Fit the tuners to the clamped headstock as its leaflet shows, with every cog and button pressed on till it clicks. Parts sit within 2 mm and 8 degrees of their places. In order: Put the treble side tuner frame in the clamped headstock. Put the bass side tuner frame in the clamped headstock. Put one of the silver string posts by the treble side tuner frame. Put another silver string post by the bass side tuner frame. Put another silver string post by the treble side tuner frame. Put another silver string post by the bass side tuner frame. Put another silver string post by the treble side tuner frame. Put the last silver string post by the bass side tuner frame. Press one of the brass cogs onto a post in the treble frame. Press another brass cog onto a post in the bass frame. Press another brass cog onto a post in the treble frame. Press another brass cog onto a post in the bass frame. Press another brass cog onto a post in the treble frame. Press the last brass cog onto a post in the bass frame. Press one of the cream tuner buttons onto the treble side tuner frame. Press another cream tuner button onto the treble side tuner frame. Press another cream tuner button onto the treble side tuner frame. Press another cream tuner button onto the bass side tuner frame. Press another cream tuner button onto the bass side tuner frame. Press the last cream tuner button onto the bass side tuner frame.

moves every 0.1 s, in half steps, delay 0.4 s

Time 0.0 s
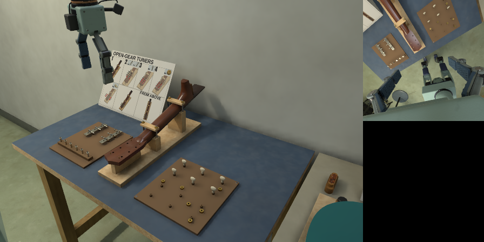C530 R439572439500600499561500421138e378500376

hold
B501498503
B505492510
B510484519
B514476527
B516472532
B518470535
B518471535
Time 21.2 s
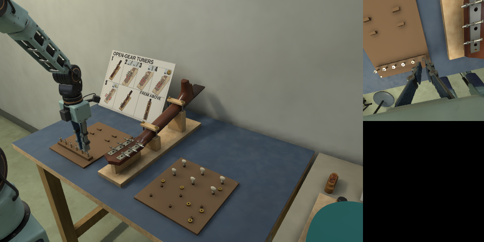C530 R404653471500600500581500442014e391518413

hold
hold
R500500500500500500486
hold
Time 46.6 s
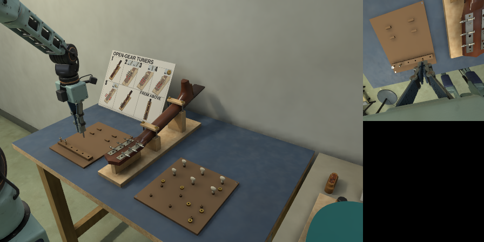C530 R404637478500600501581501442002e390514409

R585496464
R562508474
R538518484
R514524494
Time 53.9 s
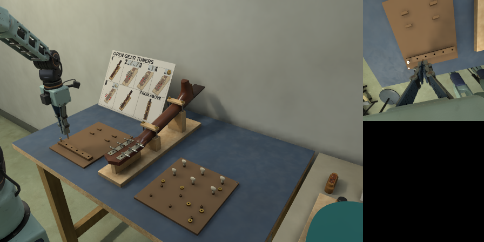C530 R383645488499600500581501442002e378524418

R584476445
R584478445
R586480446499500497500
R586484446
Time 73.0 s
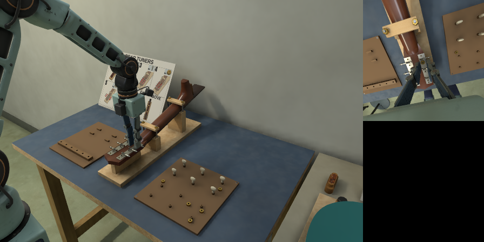C530 R454643463500600500581500441019e409518412

R567516427
R569518426e536504492
R566522428
R567524427
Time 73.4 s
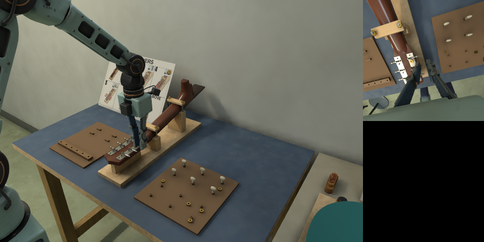C530 R462640454500600500581500441019e411515407

R567528427497500501500
R567528427
R566532428
R565534430
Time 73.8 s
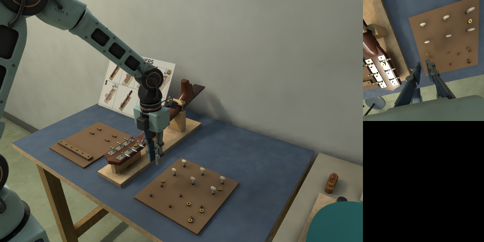C530 R476645438500600500581500442019e419515404

R559538436
R554540442
R533538463
R515532481
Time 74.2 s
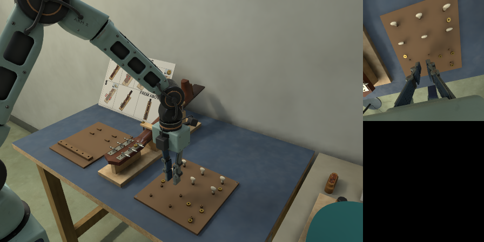C530 R490651422499600499581501442019e431519401

R503518495
hold
hold
hold
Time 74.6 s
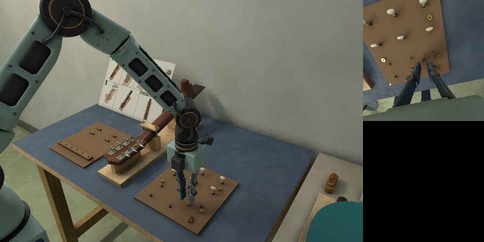C530 R500660412499600500581501442019e442524399

hold
hold
hold
R502508501
R502516501
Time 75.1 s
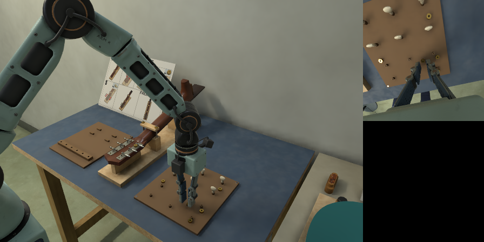C530 R500661411499600499581500442019e443525399

R500518500
R498516499
hold
R500502500
hold
R500500500500502500481
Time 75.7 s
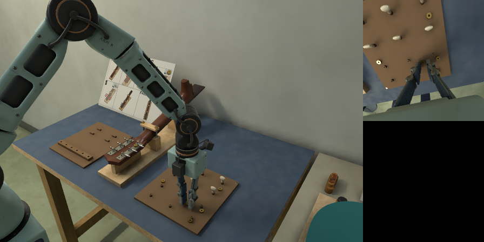C530 R500664412499600499581500442019e445527400

hold
hold
hold
hold
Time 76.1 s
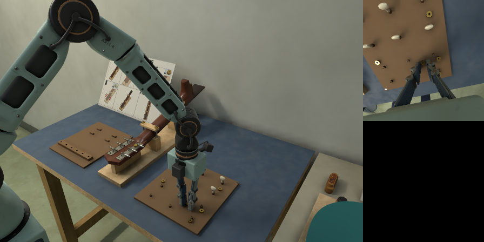C530 R500665412499600499581500441019e445527400

hold
hold
hold
R499476502
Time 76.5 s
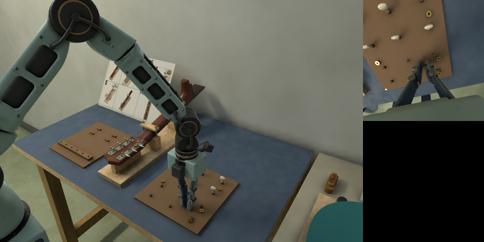C530 R500665412499600499581500441011e445527400

R494452506
R476440523
R458438544e442466507
R444444558e434470512
R434454569
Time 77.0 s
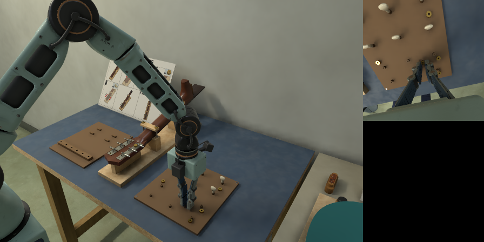C530 R500663412499600499581500441011e444526400

R429462573
R427468577
R425472580502498501500
R424474577
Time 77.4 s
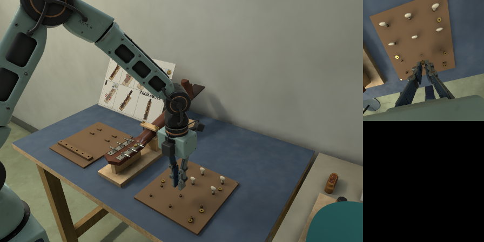C530 R492650420500600500581500441011e432519400

R425478576
R423480579
R425486580
R425488580
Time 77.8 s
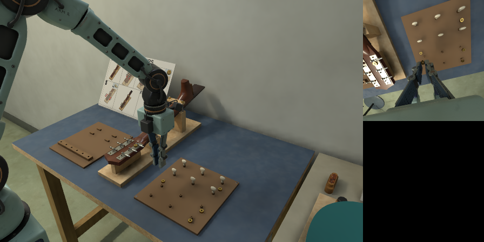C530 R476642437500600499581500441011e420515402

R426496574e463510528
R434504569
R453516550
R477522526
